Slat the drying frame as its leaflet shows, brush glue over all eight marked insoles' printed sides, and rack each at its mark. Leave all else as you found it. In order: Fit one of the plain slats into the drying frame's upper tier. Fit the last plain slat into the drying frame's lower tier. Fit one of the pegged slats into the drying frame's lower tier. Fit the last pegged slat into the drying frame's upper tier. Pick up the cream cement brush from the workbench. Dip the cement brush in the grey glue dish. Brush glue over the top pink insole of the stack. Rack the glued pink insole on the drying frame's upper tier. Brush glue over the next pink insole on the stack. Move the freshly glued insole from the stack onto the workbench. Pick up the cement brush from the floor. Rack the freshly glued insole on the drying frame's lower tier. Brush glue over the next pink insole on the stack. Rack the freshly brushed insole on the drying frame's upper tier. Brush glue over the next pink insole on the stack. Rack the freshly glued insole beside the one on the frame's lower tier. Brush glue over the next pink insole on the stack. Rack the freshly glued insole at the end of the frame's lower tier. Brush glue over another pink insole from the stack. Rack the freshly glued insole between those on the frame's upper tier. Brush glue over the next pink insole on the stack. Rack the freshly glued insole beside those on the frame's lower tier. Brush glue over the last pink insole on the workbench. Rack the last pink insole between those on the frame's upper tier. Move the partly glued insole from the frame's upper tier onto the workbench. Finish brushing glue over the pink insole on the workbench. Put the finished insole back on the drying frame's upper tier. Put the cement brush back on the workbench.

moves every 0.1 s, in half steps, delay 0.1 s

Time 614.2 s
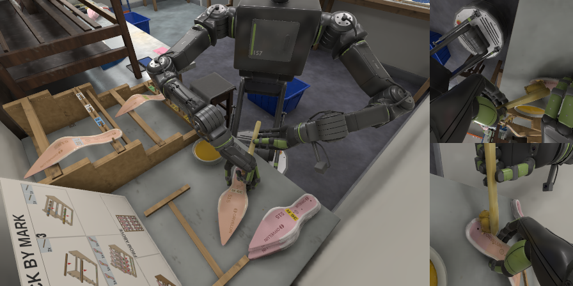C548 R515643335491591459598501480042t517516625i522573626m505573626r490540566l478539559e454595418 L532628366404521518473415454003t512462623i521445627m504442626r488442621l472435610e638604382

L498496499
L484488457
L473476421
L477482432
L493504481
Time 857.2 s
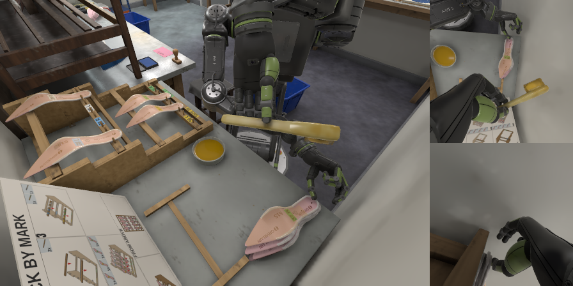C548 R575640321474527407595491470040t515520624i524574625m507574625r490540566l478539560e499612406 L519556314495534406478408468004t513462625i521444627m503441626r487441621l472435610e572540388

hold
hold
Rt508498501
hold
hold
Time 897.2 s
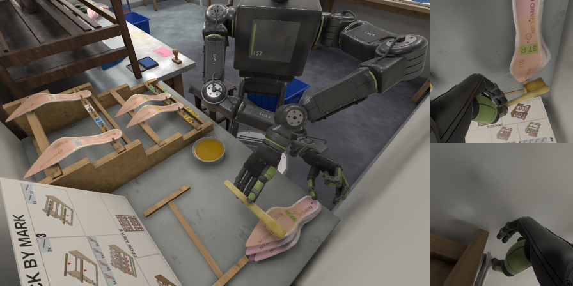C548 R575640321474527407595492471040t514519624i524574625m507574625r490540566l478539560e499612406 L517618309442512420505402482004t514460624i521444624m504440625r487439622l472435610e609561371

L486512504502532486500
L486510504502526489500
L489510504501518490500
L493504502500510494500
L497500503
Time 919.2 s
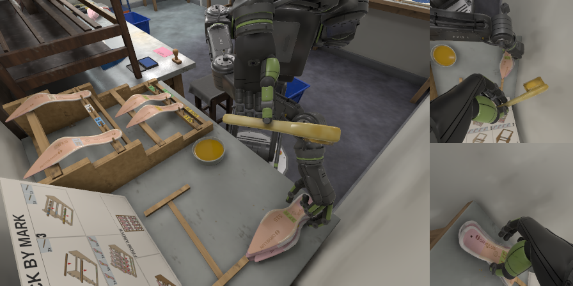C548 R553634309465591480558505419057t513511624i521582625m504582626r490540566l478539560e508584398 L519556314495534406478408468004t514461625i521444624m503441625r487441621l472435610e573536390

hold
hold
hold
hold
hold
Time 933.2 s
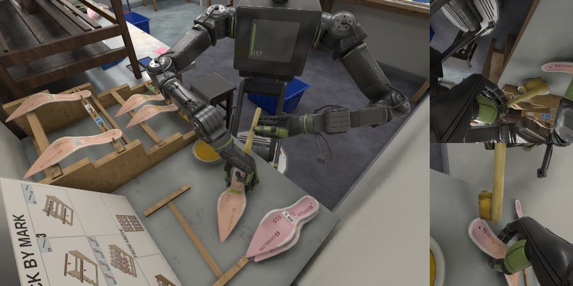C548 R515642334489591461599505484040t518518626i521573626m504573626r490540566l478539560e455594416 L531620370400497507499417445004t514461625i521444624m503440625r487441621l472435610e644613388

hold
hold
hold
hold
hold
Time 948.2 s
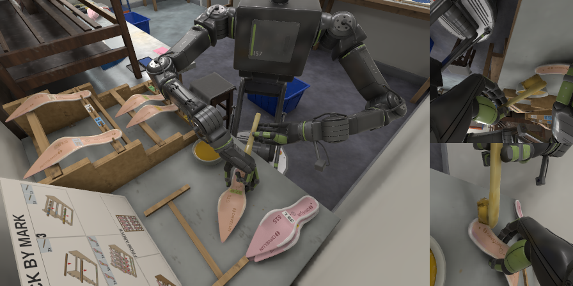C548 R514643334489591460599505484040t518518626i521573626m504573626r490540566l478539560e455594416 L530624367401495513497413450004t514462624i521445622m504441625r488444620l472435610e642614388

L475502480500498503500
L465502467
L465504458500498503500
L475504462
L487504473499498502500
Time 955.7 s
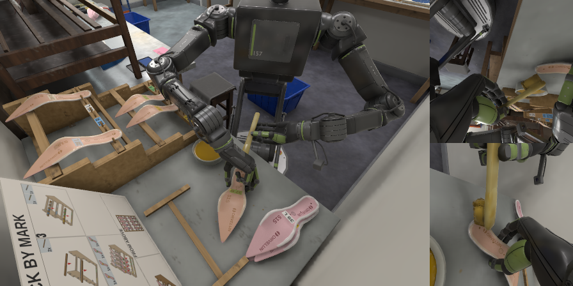C548 R514643334489591460599505484040t518518626i521573626m504573626r490540566l478539560e455594416 L529624368401493512500413450004t514462624i521445622m504441625r488445620l472435610e642615389

hold
hold
hold
hold
hold
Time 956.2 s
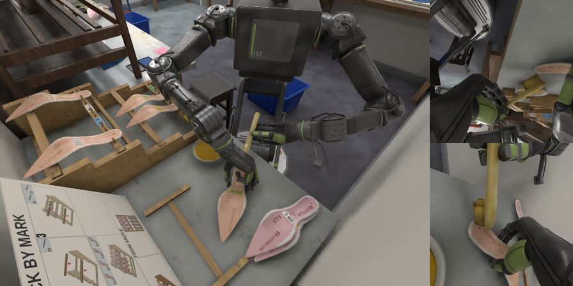C548 R514643334489591460599505484040t518518626i521573626m504573626r490540566l478539560e455594416 L529624368401493512500413450004t514462624i521445622m504441625r488445620l472435610e642615389

hold
hold
hold
hold
hold
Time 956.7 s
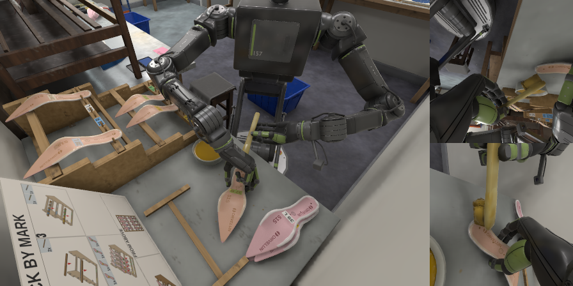C548 R514643334489591460599505484040t518518626i521573626m504573626r490540566l478539560e455594416 L529624368401493512500413450004t514462624i521445622m504441625r488445620l472435610e642615389

hold
hold
hold
hold
hold
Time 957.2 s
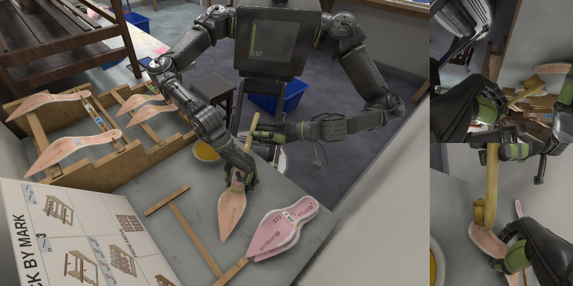C548 R514643334489591460599505484040t518518626i521573626m504573626r490540566l478539560e455594416 L529624368401493512500413450004t514462624i521445622m504441625r488445620l472435610e642615389

hold
hold
hold
hold
hold
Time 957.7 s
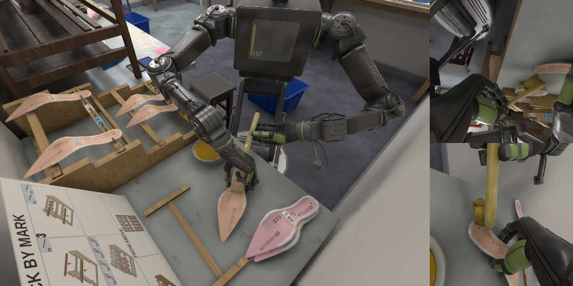C548 R514643334489591460599505484040t518518626i521573626m504573626r490540566l478539560e455594416 L529624368401493512500413450004t514462624i521445622m504441625r488445620l472435610e642615389

hold
hold
hold
hold
L500494521496494502500
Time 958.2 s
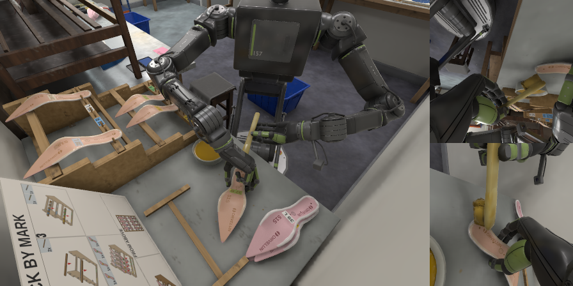C548 R514643334489591460599505484040t518518626i521573626m504573626r490540566l478539560e455594416 L529624368401493512500413450004t514462624i521445622m504441625r488445620l472435610e642615389

L501488538495488503500
L509478542
R499496502 L512474535
R496482499 L508482521
R491462498
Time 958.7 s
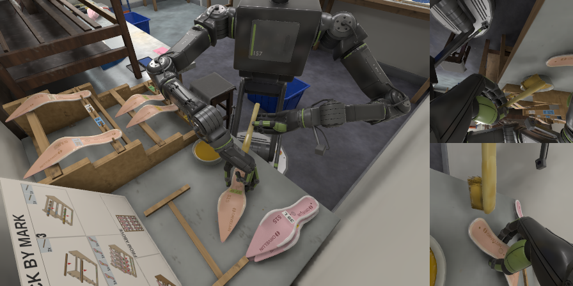C548 R514641334489591460599505484040t518518626i521573626m504573626r490540566l478539560e455594416 L531619376401492506504412452004t514462624i521445622m504441625r488445620l472435610e648614392

R477434496
R463414497500504500500
R451418523503514500500e463456524
R444432555506524500500e445456545
R440448575506532500500
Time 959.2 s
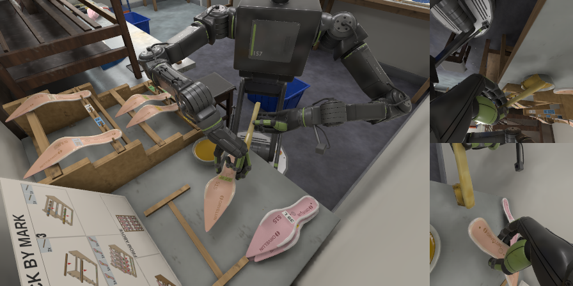C548 R503623338485592463596505474040t518518626i521573626m504573626r490540566l478539560e446584422 L531619376401492507504412452004t514462624i521445622m504441625r488445620l472435610e648614392

R442460585506534500500 L496496505
R443466586506534500500 L479496508494500498500
R443468586507532501500 L456494514488502495500
R439472588506528500500 L429492523482506493500
R438480589503524500500 L410492527478508489500
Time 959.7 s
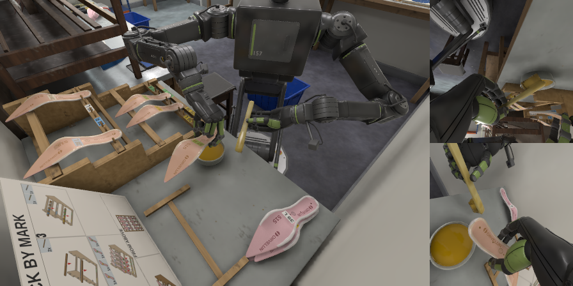C548 R487613362476593473584507446040t518518626i521573626m504573626r490540566l478539560e431578443 L522619379401496509500409459004t514462624i521445622m504441625r488445620l472435610e640614387

R437490591502518501500 L401496531476508487500
R437498591500510503500 L407504530478506489500
R438502592497506503500 L438526523484504491500
R438504592 L471548512491502495500
R438506592497502503500 L493554505
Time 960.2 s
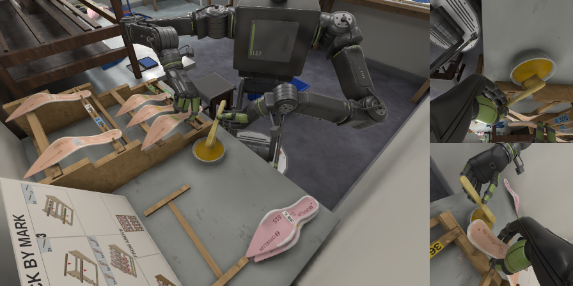C548 R469613386472592475578507438019t517532624i521565624m504566624r490540566l478539560e424576474 L501624385401507514490404475004t514462624i521445622m504441625r488445620l472435610e620613380

R438506589496502505500t498491500i500506501m500505501 L500546503
R438508589497502503500t497481503 L503526500
R450506573499502502500t497482503
R476502537499502502500m500503501
hold
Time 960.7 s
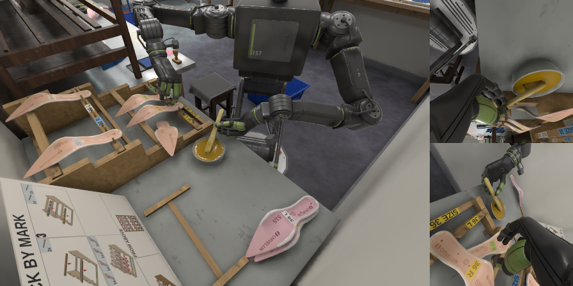C548 R455614406469591472577506436033t516523624i521571625m504571625r490540566l478539560e429572504 L501631386401507515490404476004t514462624i521445622m504441625r488445620l472435610e620616382

hold
R501498498500500500500
hold
hold
hold
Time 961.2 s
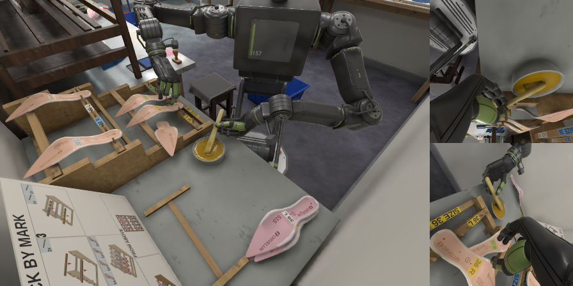C548 R455614406469591472577507437034t515522624i521571625m504571625r490540566l478539560e429572504 L501631386401507514490404475004t514462624i521445622m504441625r488445620l472435610e620616382

hold
hold
hold
hold
hold
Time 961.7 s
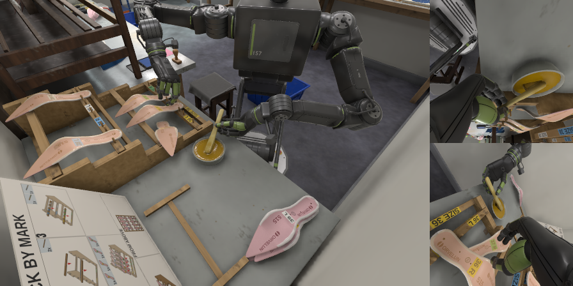C548 R455614406469591472577507436034t515522624i521571625m504571625r490540566l478539560e429572504 L501631386401507515490404475004t514462624i521445622m504441625r488445620l472435610e620616382

hold
hold
hold
hold
hold
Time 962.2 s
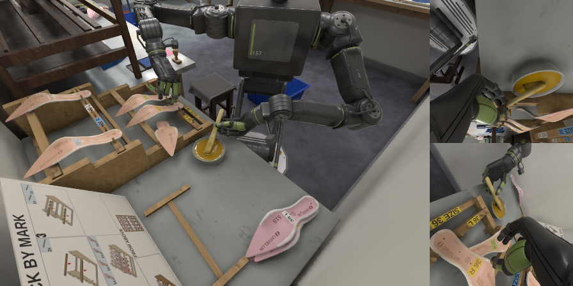C548 R455614406469591472577507436034t515522624i521571625m504571625r490540566l478539560e429572504 L501631386401507515490404475004t514462624i521445622m504441625r488445620l472435610e620616382

hold
hold
hold
hold
hold
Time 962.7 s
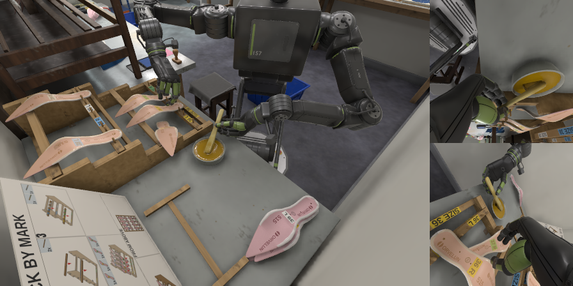C548 R455614406469591472577507436034t515522624i521571625m504571625r490540566l478539560e429572504 L501631386401507515490404475004t514462624i521445622m504441625r488445620l472435610e620616382

hold
hold
hold
hold
hold
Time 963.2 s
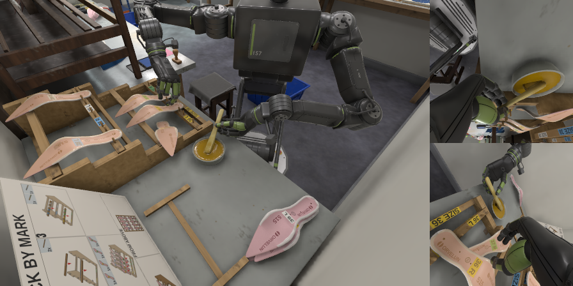C548 R455614406469591472577507436034t515522624i521571625m504571625r490540566l478539560e429572504 L501631386401507515490404475004t514462624i521445622m504441625r488445620l472435610e620616382

hold
hold
hold
hold
hold
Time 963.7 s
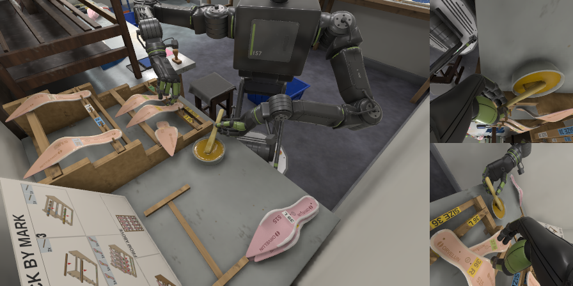C548 R455614406469591472577507436034t515522624i521571625m504571625r490540566l478539560e429572504 L501631386401507514490404475004t514462624i521445622m504441625r488445620l472435610e620616382

L503484500
L501470498
L501462498
L503460500
L501464498
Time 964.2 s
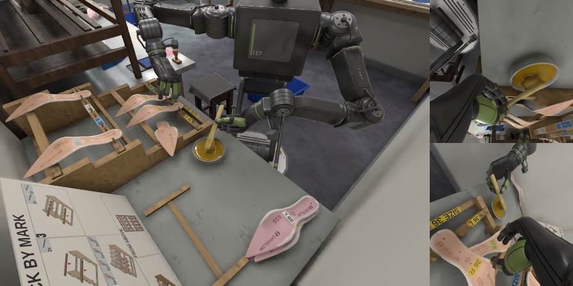C548 R455614406469591472577507436034t515522624i521571625m504571625r490540566l478539560e429572504 L501624385401507514490404475004t514462624i521445622m504441625r488445620l472435610e619613380

L501470498
L502482501
hold
hold
L503498500
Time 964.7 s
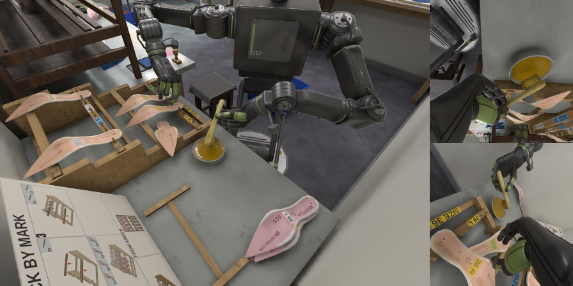C548 R455614406469591472577507436034t515522624i521571625m504571625r490540566l478539560e429572504 L501620385401507514490404475004t514462624i521445622m504441625r488445620l472435610e619611379

hold
hold
L504500498
hold
hold
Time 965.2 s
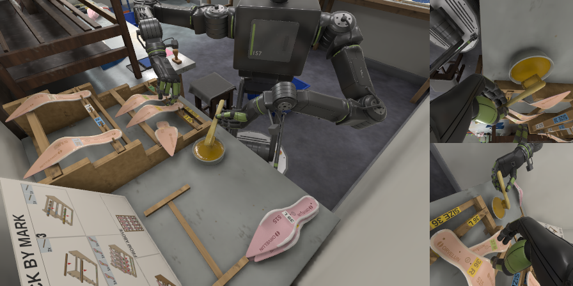C548 R455614406469591472577507436034t515522624i521571625m504571625r490540566l478539560e429572504 L502620385401507514490404475004t514462624i521445622m504441625r488445620l472435610e619611379

hold
hold
hold
hold
Rt499495500i500505500m500505500
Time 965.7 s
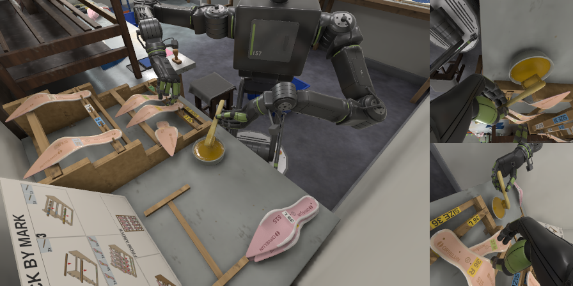C548 R455614406469591472577507436034t515522624i521571625m504571625r490540566l478539560e429572504 L502620385401507514490404475004t514462624i521445622m504441625r488445620l472435610e619611379

Rt497480500i500511500m500509500
Rt496481501i500511500m500510500
Rt497485501i500510500m500510500
Rt498490500
Rt498490499
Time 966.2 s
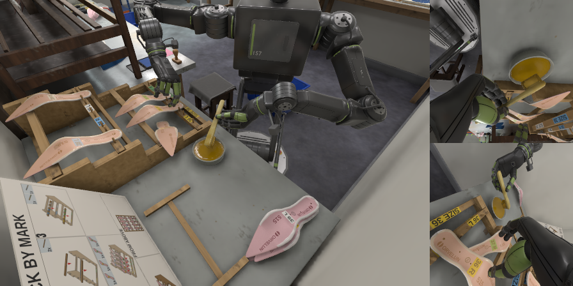C548 R455614406469591472577507436069t511501625i521585625m504584625r490540566l478539560e429572504 L502620385401507514490404475004t514462624i521445622m504441625r488445620l472435610e619611379

hold
hold
hold
hold
hold
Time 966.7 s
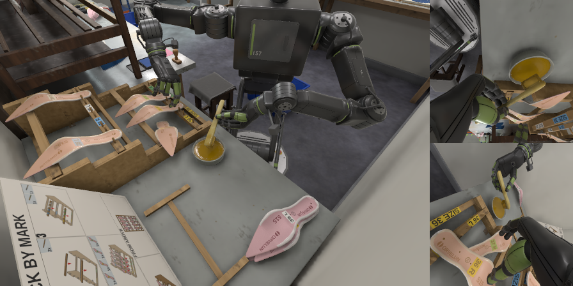C548 R455614406469591472577507436077t510493624i521586625m504585625r490540566l478539560e429572504 L502620385401507514490404475004t514462624i521445622m504441625r488445620l472435610e619611379

R504498501
hold
hold
hold
R503498497500496500500
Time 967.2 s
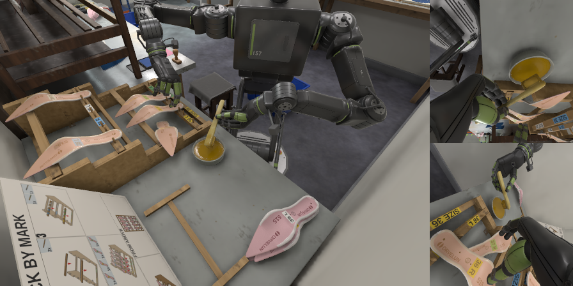C548 R455614406469591472577507436077t510493624i521586625m504585625r490540566l478539560e429572504 L502620385401507514490404475004t514462624i521445622m504441625r488445620l472435610e619611379

R502498494503490500500
R504500490504480501500 L503498500
R505502486506472500500
R504504483506470500500
R503504481506468500500
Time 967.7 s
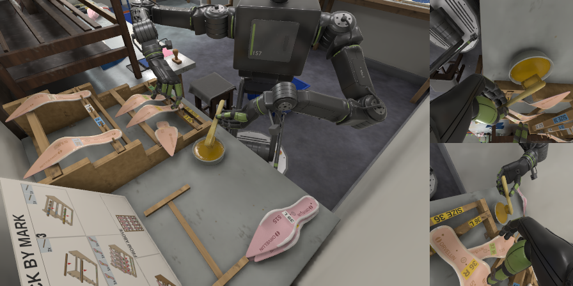C548 R456615402476592470588508453077t510493624i521586625m504585625r490540566l478539560e427573497 L502620385401507514490404475004t514462624i521445622m504441625r488445620l472435610e619611379

R503504481507466501500
R504502483508466499500
R504502483508466499500
R504504483507466501500
R503504481506466500500
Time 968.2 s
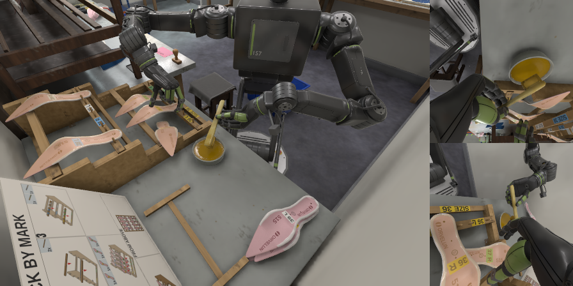C548 R456617397486595471598510485077t510493624i521586625m504585625r490540566l478539560e424576484 L502620385401507514490404475004t514462624i521445622m504441625r488445620l472435610e619611379

R503504481506466500500
R506506481507466501500
R504510483507468501500
R505520486506476500500
R504532490504484501500
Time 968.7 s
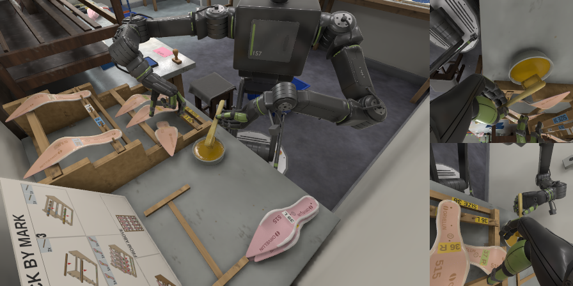C548 R457621392496596474599508515077t510493624i521586625m504585625r490540566l478539560e424579470 L502620385401507514490404475004t514462624i521445622m504441625r488445620l472435610e619611379

R501536496502490501500
R502532501
R502518501
hold
hold
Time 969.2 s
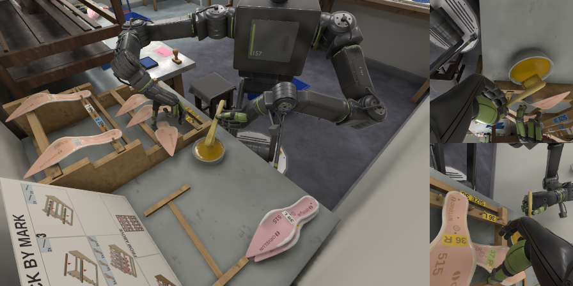C548 R457628392497597474598508519077t510493624i521586625m504585625r490540566l478539560e424581468 L502620385401507514490404475004t514462624i521445622m504441625r488445620l472435610e619611379

hold
hold
hold
hold
hold
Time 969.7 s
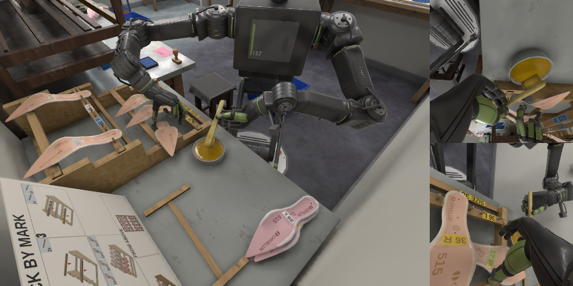C548 R457628392497597474598508519077t510493624i521586625m504585625r490540566l478539560e424581468 L502620385401507514490404475004t514462624i521445622m504441625r488445620l472435610e619611379

hold
hold
hold
hold
hold
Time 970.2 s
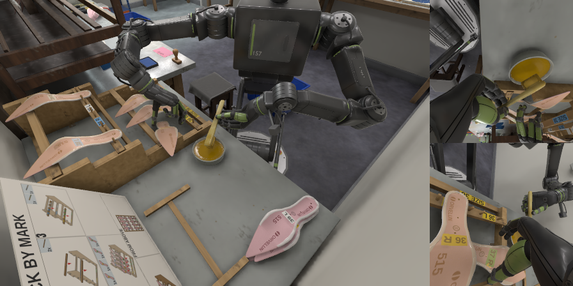C548 R457628392497597474598508519077t510493624i521586625m504585625r490540566l478539560e424581468 L502620385401507514490404475004t514462624i521445622m504441625r488445620l472435610e619611379

hold
hold
hold
hold
hold
